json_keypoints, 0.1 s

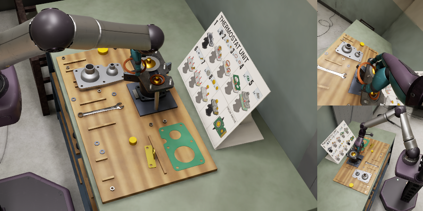R 542 27 1027, -5 1 -100, 15 99 0, 50, tips 15 2 124, 14 91 125, 6 44 67, -10 41 60, -21 41 54. Base. Camera 175 -1045 2104, 26 61 -75, 94 -35 5
{"arm": {"points": [548.0, 25.8, 1146.8, 537.1, -8.0, 1026.8, 547.4, 61.6, 1027.0], "thumb": [14.7, 2.1, 124.0], "index": [14.5, 91.1, 125.0], "middle": [6.2, 43.8, 66.7], "ring": [-10.3, 41.2, 59.8], "little": [-21.4, 40.8, 53.9]}, "base": [0.0, 0.0, 0.000]}

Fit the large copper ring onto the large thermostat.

{"arm": {"points": [594.1, 63.2, 1137.8, 588.3, 35.9, 1017.9, 597.2, 90.7, 1017.8], "thumb": [14.9, 9.0, 124.4], "index": [14.7, 85.3, 125.4], "ring": [-10.5, 41.4, 59.7], "little": [-20.8, 40.8, 53.7]}, "base": [0.0, 0.1, 0.000]}
